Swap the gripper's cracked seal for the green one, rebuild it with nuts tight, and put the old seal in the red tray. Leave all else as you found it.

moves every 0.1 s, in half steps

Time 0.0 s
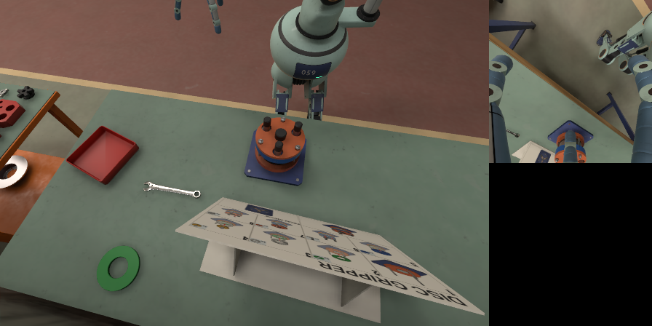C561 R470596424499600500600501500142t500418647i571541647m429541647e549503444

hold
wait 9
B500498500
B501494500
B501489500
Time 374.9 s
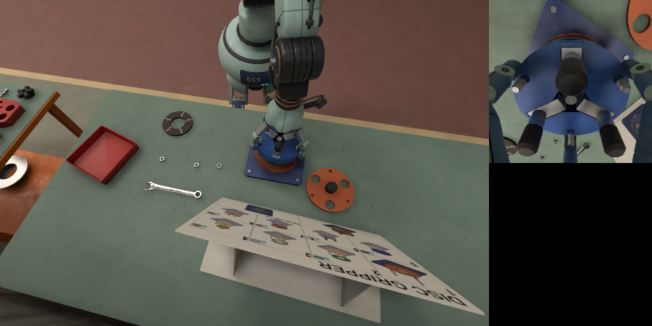C561 R523630334499600500478500402128t500429647i563536647m438536647e516515403

Rt500495500i504502500m496502500
Rt500492501i508505500m492505500
Rt500491500i506504500
Rt500495499
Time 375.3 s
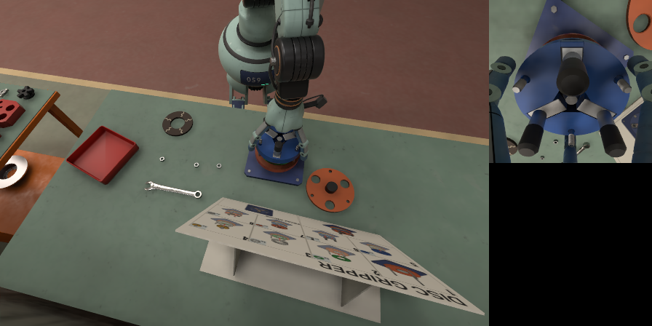C561 R523630334499600499478499402142t500420648i571541646m429540647e516515403

hold
hold
hold
hold
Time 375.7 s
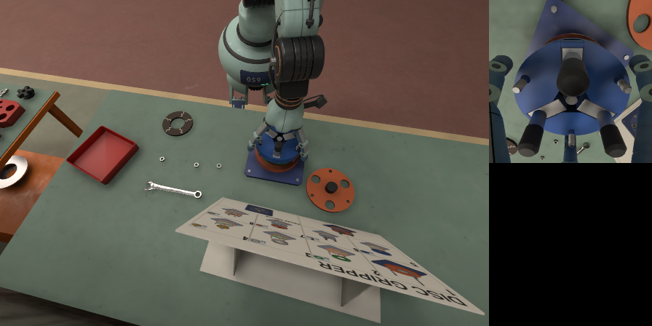C561 R523630334499600499478499402142t500418646i571541646m429541647e516515403

R501482498
R501462498499500497500
R500442500
R500434500t500505500i494497500m506497500
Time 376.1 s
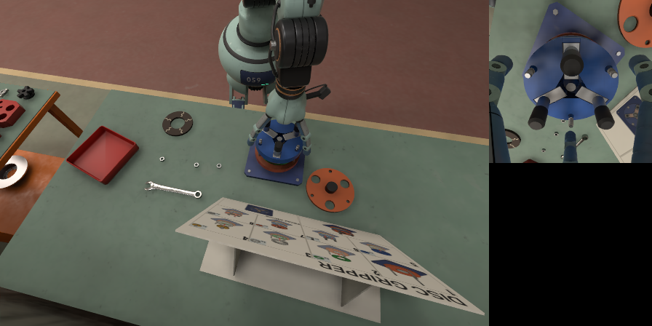C561 R523621334500600499478499402142t500418646i571541646m429541647e515513407

R506450496t500513500i489494500m511494500
R511474491i490494500
R514486488t500510500i491494500m508495499
R514486488t500506500i490494500m509495499
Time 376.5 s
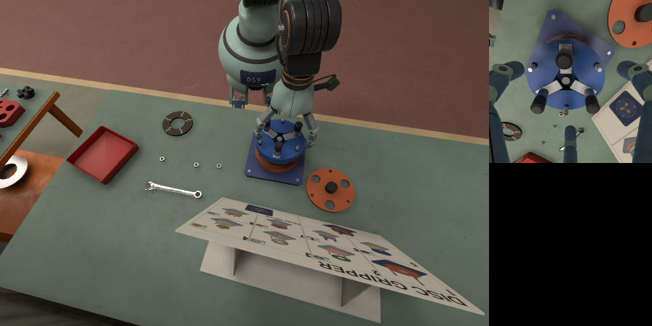C561 R525615332500600499479499402119t500433647i558534647m441534647e516511409

R515482486t500505500i490494500m509495500
R517482487t500505500i490495500m510494500
R523484482t500506500i490494500m511494500
R527488481t500507500i490494500m510494500
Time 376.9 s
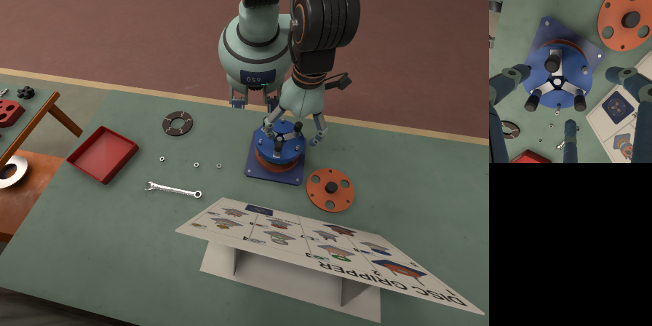C561 R529611329500600499479499402095t500440647i546527647m454527647e517512408

R528492478500498500500t500508500i490494500m510494500
R531498474t500509500i490494500m510494500
R534502471t500509500i490494500m510494500
R536500472t500508500i489494500m511494500
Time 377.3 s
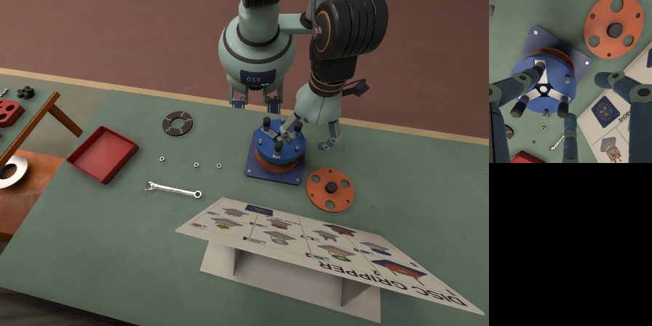C561 R536611323500600499479499402070t500450647i534520647m465520647e519516403

R538500472t500511500i491495500m509495500
R539500470t500512500i495497500m505497500
R538502468t500512500i497498500m503498500
R538504468t500503500i495497499m505497499
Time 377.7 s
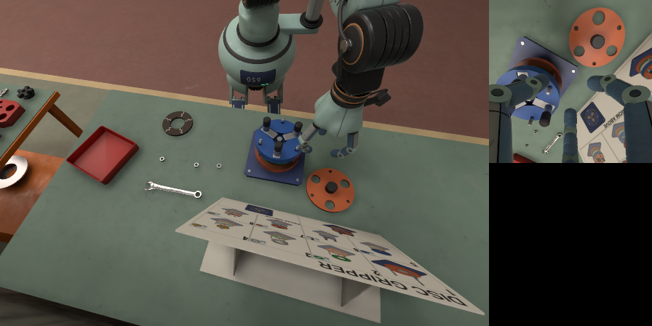C561 R545611316500600499479499402051t500464647i527516647m472516647e523520398

R537506470t500511496i483490493m517490493
R538508472t500504499i496498499m504498499
R536516474t500513496i489494495m512493495
R531526474t500499502i509506503m491505503
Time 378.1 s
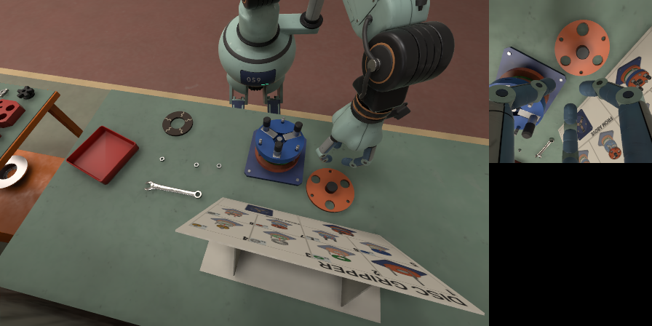C561 R553613310500600499479499402028t500473644i517510643m483510643e527527391

R529530476t500498502
R528530479
R519534485
R511538491500498500500m498501501
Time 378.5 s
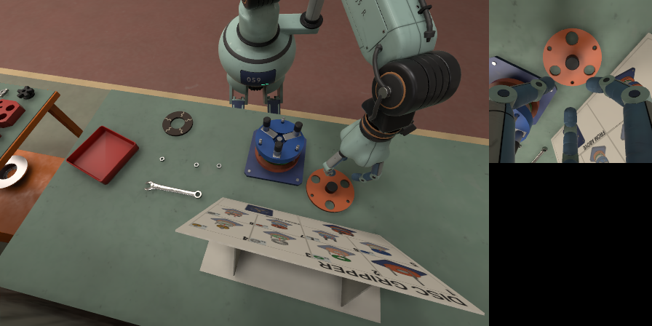C561 R557621306500600500479499402045t500469647i526515646m474515646e531533386

R506538494
R505536497
R503534499
R503530499
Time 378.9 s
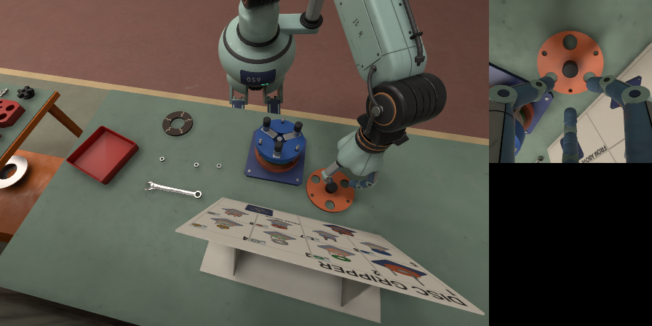C561 R558628306500600500480499402046t500469647i526516646m473516647e532537384

R501528498
R500526500
R500522500
R499520502
